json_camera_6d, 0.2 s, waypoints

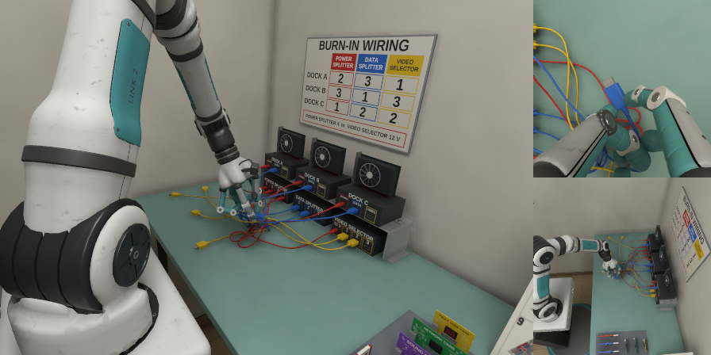R -34 91 793, 39 90 21, -88 29 38, 39, tips 0 28 100, 14 -2 146, 16 22 108, -16 22 108, -14 -3 146. Base. Camera 1305, 6 -93 -36
{"arm": {"position": [-0.034, 0.091, 0.793], "rotation": [-0.279, 0.327, -0.903, -0.879, 0.292, 0.377], "gripper": 0.039, "thumb": [0.000, 0.028, 0.100], "index": [0.014, -0.002, 0.146], "middle": [0.016, 0.022, 0.108], "ring": [-0.016, 0.022, 0.108], "little": [-0.014, -0.003, 0.146]}, "base": [0.000, 0.000, 0.000]}

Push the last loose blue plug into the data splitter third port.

{"arm": {"position": [-0.004, 0.080, 0.805], "rotation": [-0.031, 0.362, -0.932, -0.910, 0.376, 0.176], "gripper": 0.038, "thumb": [0.000, 0.028, 0.100], "index": [0.003, -0.001, 0.140], "middle": [0.016, 0.022, 0.108], "ring": [-0.016, 0.022, 0.108], "little": [-0.003, -0.001, 0.141]}, "base": [0.000, 0.000, 0.000]}
